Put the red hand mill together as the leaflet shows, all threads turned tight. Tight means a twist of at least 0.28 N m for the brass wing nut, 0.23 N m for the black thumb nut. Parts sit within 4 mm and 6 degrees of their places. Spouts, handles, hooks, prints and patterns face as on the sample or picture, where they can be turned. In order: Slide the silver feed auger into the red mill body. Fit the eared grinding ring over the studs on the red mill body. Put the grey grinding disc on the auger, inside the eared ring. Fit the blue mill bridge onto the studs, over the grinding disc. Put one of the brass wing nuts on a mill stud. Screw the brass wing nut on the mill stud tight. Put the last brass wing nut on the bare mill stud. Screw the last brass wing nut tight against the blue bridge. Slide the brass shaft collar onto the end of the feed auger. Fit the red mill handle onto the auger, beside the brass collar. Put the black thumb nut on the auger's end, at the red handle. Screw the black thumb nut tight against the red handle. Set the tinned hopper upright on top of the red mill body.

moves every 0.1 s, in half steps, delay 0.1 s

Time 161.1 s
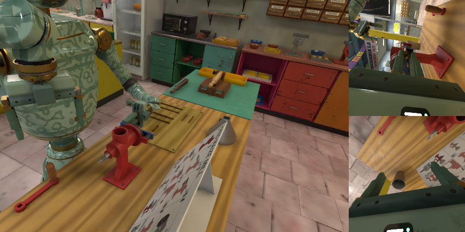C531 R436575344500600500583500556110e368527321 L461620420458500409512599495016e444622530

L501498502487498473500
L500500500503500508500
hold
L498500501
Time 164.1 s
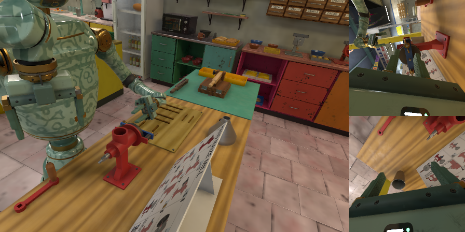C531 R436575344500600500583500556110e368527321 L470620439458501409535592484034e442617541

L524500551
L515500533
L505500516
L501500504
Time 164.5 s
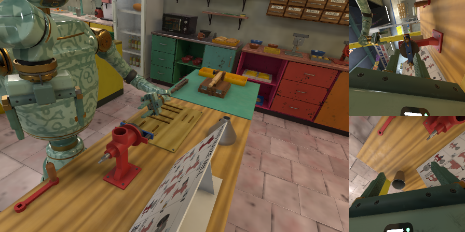C531 R436575344500600500583500556110e368527321 L474620447458501409535592484034e443614545

hold
hold
B502503503
B506511511
B511522521
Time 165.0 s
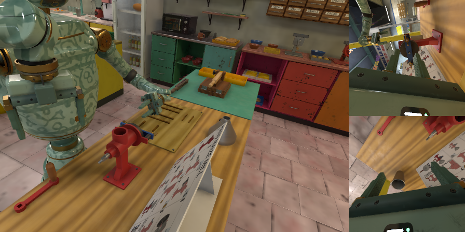C531 R438575345500600500582500557110e372527322 L475620449459501409536592485034e443614547

B517532531
B521540539
L504500502 B523545544
B524547545
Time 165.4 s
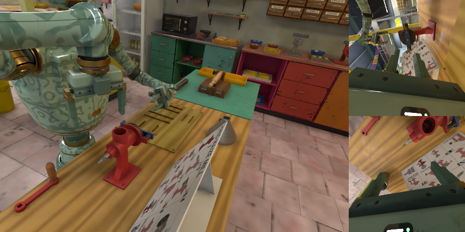C531 R466575366500600500575500566110e401527334 L491620473470501405537592489034e447614566

B523545544
B520540539
B516531531
B511521521
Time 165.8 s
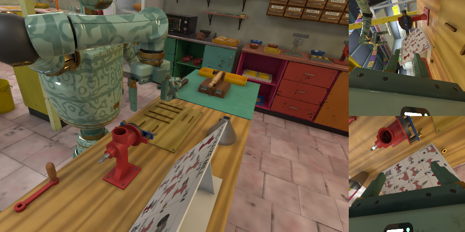C531 R491575390499600500567501575110e431527351 L503620500481500402538592493034e449614586

B505510510
hold
hold
hold
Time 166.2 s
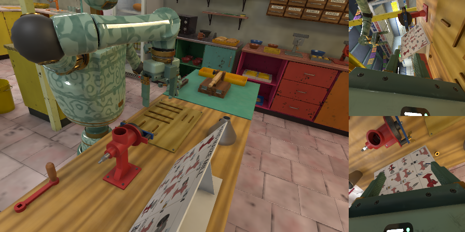C531 R494575393500600500565500576110e435527353 L504620503483501401538592494034e449614589

hold
E499500
E486500
E459501
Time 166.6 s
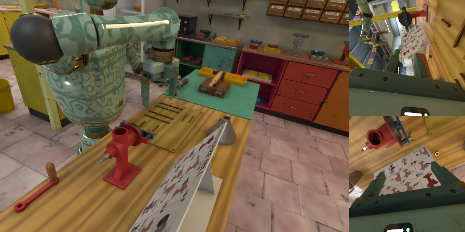C531 R494575393500600500565500576110e435527353 L504620503483500401538592494034e449614589

E425503
E396504
E381504
E384504
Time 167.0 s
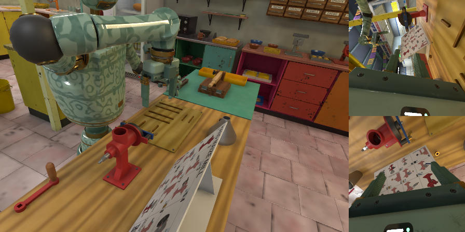C531 R494575393500600500565500576110e435527353 L504620503483500401538592494034e449614589

E405503
E440502
hold
hold
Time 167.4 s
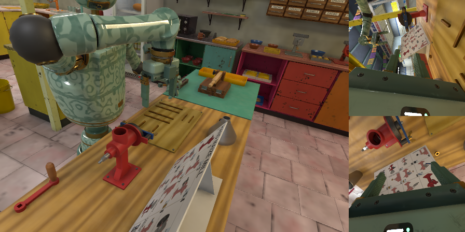C531 R494575393500600500565500576110e435527353 L504620503483500401538592494034e449614589

hold
hold
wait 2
R488494509498504499460
R475490523497508501460
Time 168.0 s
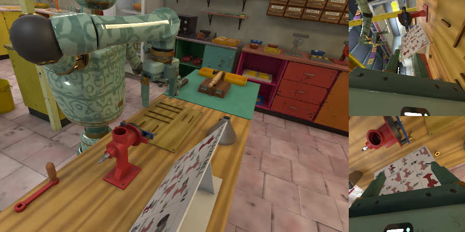C531 R494575393500600500566500575110e435527353 L504620503483500401538592494034e449614589

R464494544496514500460
R460504562491518500477
R477526570491520500500
R500550569492522498500
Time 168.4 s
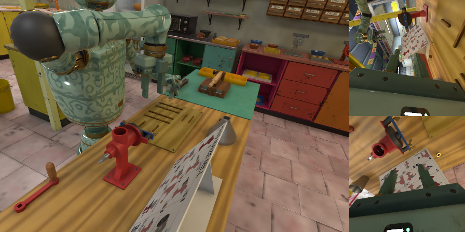C531 R487575404500600494574504567051e439525356 L504620503483500401538592494034e449614589

R525570558492524498500
R544580548492524498500
R555584536493522496500
R562586528493522496500
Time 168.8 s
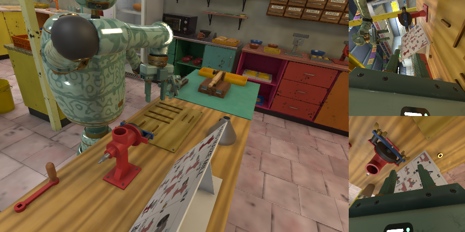C531 R493591416500599487585507553051e456529365 L504620503483500401538592494034e449614589

R566586521493524496500
R570584515491524495500
R573584509491522492500
R575584506491522492500
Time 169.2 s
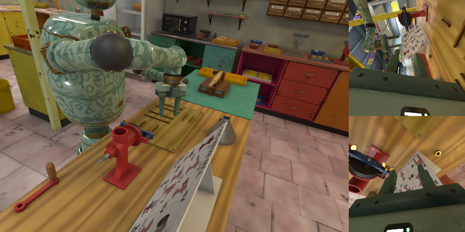C531 R508609420499598480593508537051e470538375 L504620503483501401538592494034e449614589

R576582500491522492500
R578580496491522492500
R581578491491522492500
R580576488492522491500
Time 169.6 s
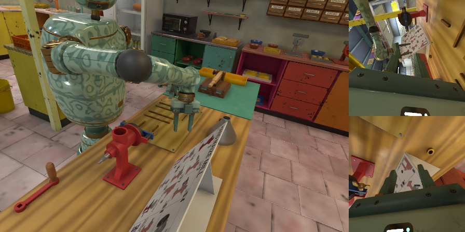C531 R524627420499596473598506520051e479550388 L504620503483501401538592494034e449614589

R579572483492520491500
R574566480492518491500
R557548484493514492500
R536530489494510494500
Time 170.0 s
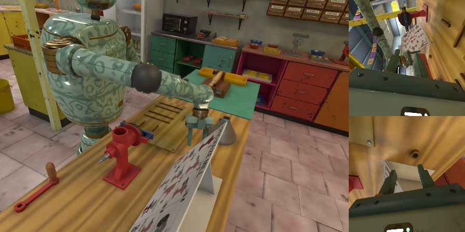C531 R540642417499595468600502504051e484562401 L504620503483501401538592494034e449614589

R517514494
hold
hold
hold
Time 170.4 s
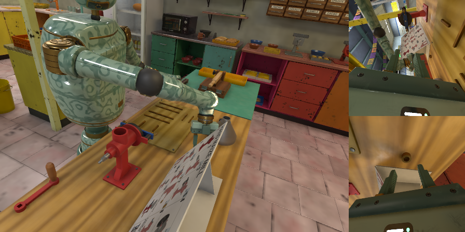C531 R543644416500594466600501501051e485564404 L504620503483500401538592494034e449614589

hold
R501510498501500498500
R502522497
R502534497
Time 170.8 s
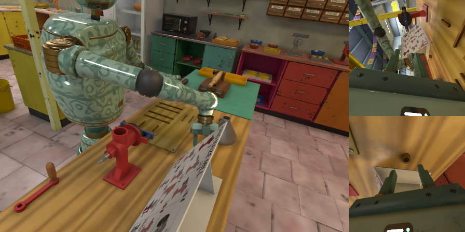C531 R544647415501594466600500501051e485566404 L504620503483500401538592494034e449614589

R501542498
R500542500
R500536500
R500524500
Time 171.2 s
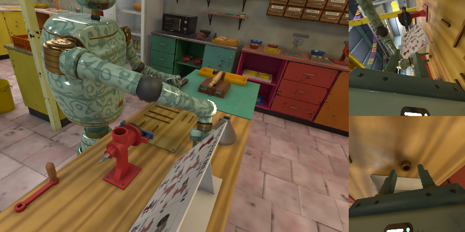C531 R544656415500594466600500501051e484572408 L504620503483500401538592494034e449614589

R500514500
R500506500
hold
hold
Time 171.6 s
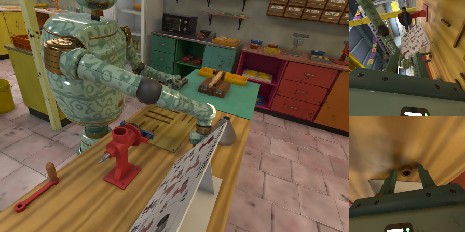C531 R544658415501594466600500501051e484574409 L504620503483500401538592494034e449614589

R498498499500500500460
R498498499500500500460
R500500500500500500461
R500500500
hold
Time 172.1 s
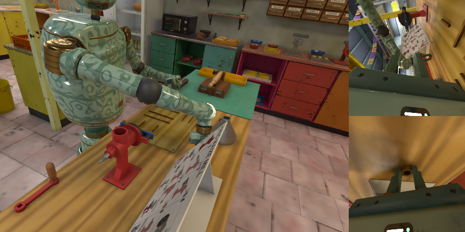C531 R544658415501594466600500501027e484574409 L504620503483500401538592494034e449614589

hold
R500492500501500498500
R497482501504502498500
R497464501508506498500
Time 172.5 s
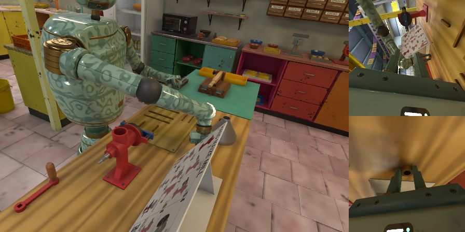C531 R544656415501594467600499501027e484572406 L504620503483500401538592494034e449614589

R492446502515510497500
R480430503522514494500
R466420504526518494500
R452412503528518495500
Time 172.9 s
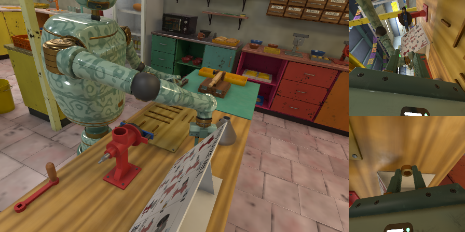C531 R540642416503598481599495491027e481562391 L504620503483500401538592494034e449614589

R444408501528518495500
R440406500527518497500
R436406498526518499500
R433412492528518500500
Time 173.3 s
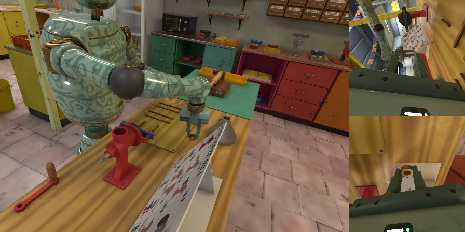C531 R528622416506600500597494476027e470552372 L504620503483500401538592494034e449614589

R429416487528518500500
R426420481527516501500
R424422480529516502500
R423426477529516502500
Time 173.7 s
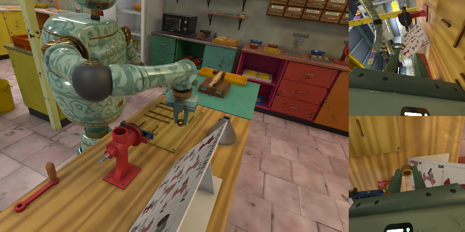C531 R512604413508598520593500463027e452549356 L504620503483500401538592494034e449614589

R422430472528516504500
R419436465529516505500
R416442461528516507500
R414448458528516507500
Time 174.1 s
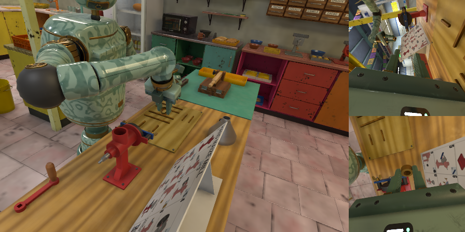C531 R494590406510592539588510453027e429550346 L504620503483500401538592494034e449614589

R414452453528516507500
R412460448527514509500
R414470444527512509500
R414478442529514510500
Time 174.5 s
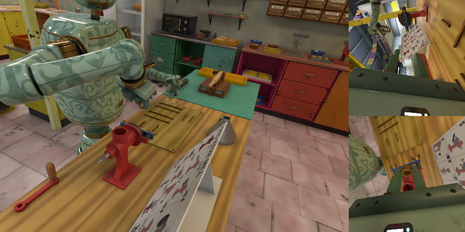C531 R475581395512582556581525447027e402554343 L504620503483500401538592494034e449614589

R417488439529514510500
R420502434528512511500
R423514429528510511500e419518525
R430528428528510511500
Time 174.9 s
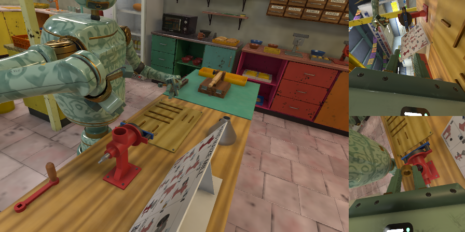C531 R458581381513569571574542447027e381558348 L504620503483500401538592494034e449614589

R439540429527510513500
R449554432527510513500
R459566435527508513500
R471578438527508513500
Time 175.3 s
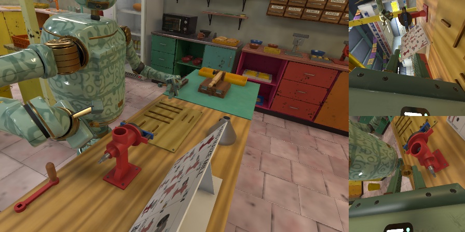C531 R446592367513553584565559453027e374557351 L504620503483500401538592494034e449614589

R485584445526508515500e540502482
R494592453526508515500e564510472
R502594460526506515500
R507584472526504515500
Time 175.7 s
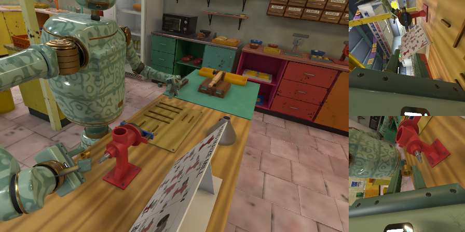C531 R444611356513535593556574464027e388559346 L504620503483501401538592494034e449614589

R512566486523504516500
R516542509520504514500
R515518527517502510500
R512504528512502507500
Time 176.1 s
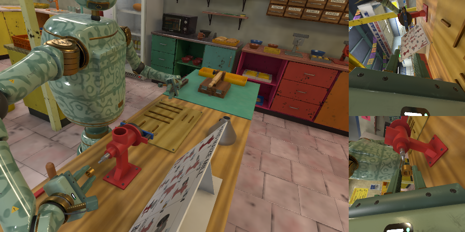C531 R448621357513521597548584476027e403562343 L504620503483501401538592494034e449614589

R509500521509502505500
hold
hold
hold
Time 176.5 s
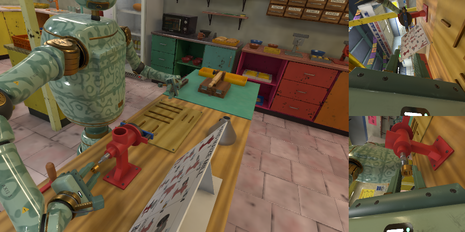C531 R449621360513517598546586479027e404563343 L504620503483500401538592494034e449614589

R501496503
R501494505
R502492508501500503500
R502490508
R502492508
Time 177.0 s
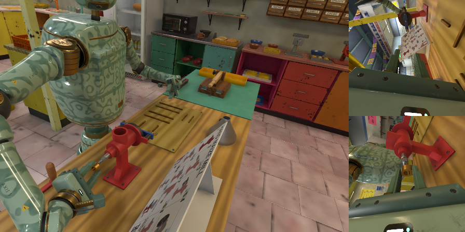C531 R449620361513517598545587479027e402562343 L504620503483500401538592494034e449614589

R504496509
R505498512
R505498512
R504498509
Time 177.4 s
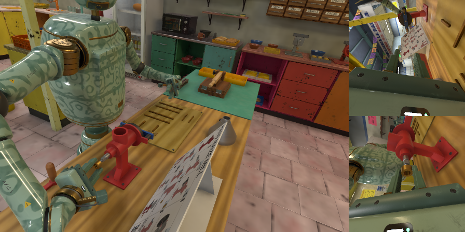C531 R450619363513517598545587479027e401562343 L504620503483500401538592494034e449614589

R504500509
R503500511
R503498511
R504498509
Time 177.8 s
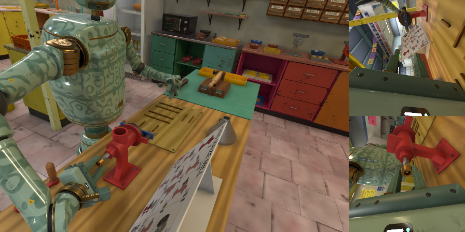C531 R451619365513517598545587479027e401561343 L504620503483500401538592494034e449614589

R504500509
R505500512
R505498512
R504498509
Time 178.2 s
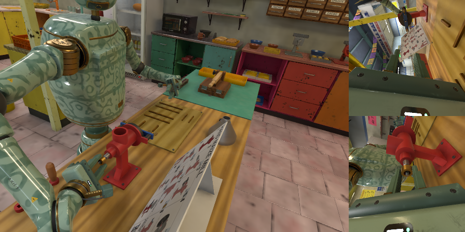C531 R452619368513517598545587479027e401561344 L504620503483500401538592494034e449614589

R504500509
R505500512
R505498512
R504498509
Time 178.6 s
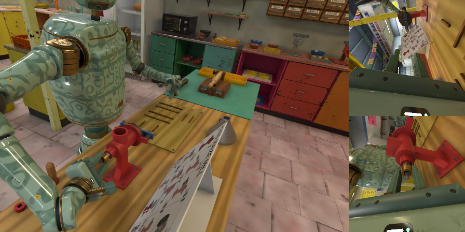C531 R454619370513517598545587479027e401561344 L504620503483500401538592494034e449614589

R504498509
R506498510
R505498512
R503498511
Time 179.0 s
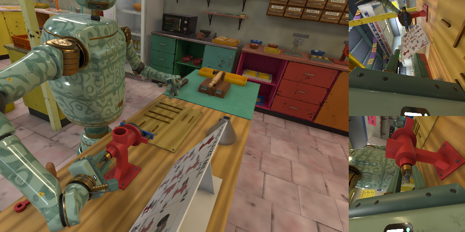C531 R455619372513517598545587479027e400561344 L504620503483500401538592494034e449614589

R502498508
hold
R502498508
hold
R501498503
hold
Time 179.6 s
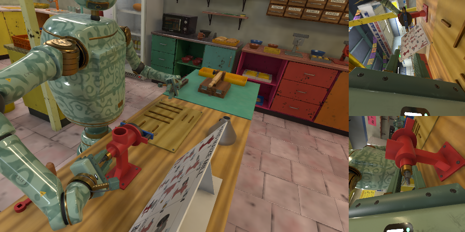C531 R455619372513517598545587479027e400561344 L504620503483501401538592494034e449614589

hold
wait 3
R499498502
hold
hold
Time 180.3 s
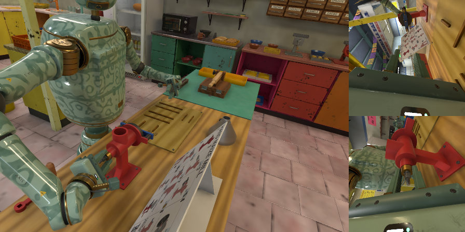C531 R455619372513517598545587479027e400561344 L504620503483500401538592494034e449614589

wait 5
R500498500500500500518
hold
hold
hold
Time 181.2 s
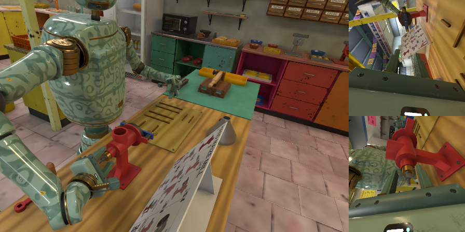C531 R455619372513517598545587479045e400561344 L504620503483500401538592494034e449614589

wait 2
R493500492
R487500479
R480502459
R473502446
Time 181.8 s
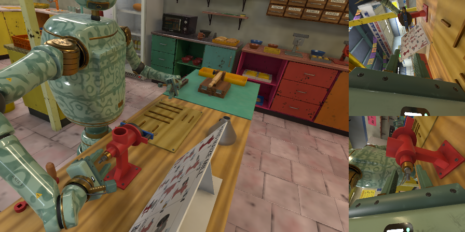C531 R452619367513517598545587479045e401561344 L504620503483500401538592494034e449614589

R471502446499502506500
R469504457497504514497
R469508473493506521500
R472512489491508527500
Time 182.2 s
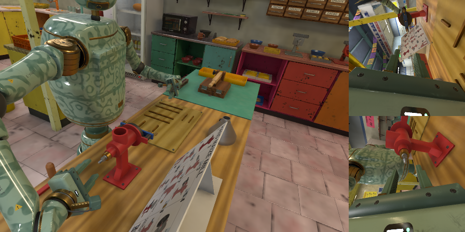C531 R446620358514521597535590475042e400561344 L504620503483500401538592494034e449614589

R473512499489510531500
R474512501488510533500
R475512500489512535500
R473514499489512535500
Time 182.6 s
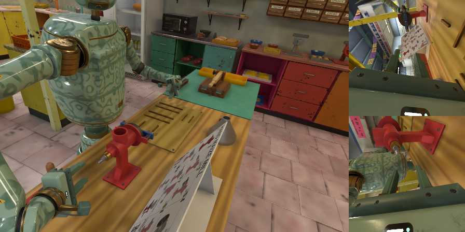C531 R441623358515531594513593467042e394560344 L504620503483500401538592494034e449614589

R472514500489514531500
R472512500489516531500
R472512500488516533500
R474512501491516532500e466494511
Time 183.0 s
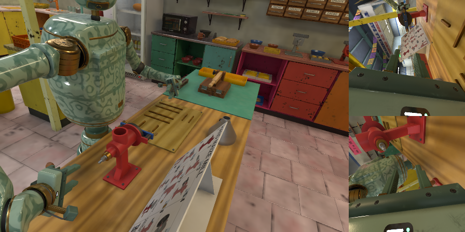C531 R434626358516544588482589459042e384556347 L504620503483500401538592494034e449614589

R475512500491518532500
R473514499489518531500
R472512500490518529500
R474512501490520529500
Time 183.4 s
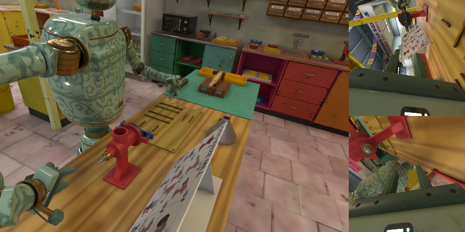C531 R428629358516554583456579457042e378554349 L504620503483500401538592494034e449615589

R475512500489522528500
R473512499489522528500
R473512499491522527500
R473512499491524527500
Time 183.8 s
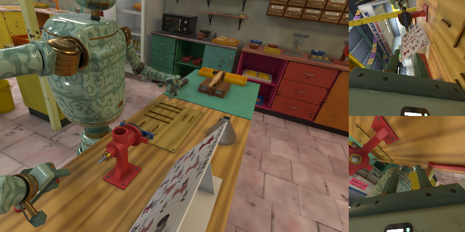C531 R422632358517564575434564461042e372551352 L504620503483500401538592494034e449615589

R473514499490524526500e472490516
R472512500490524526500
R473512499491526525500
R473512499489526524500
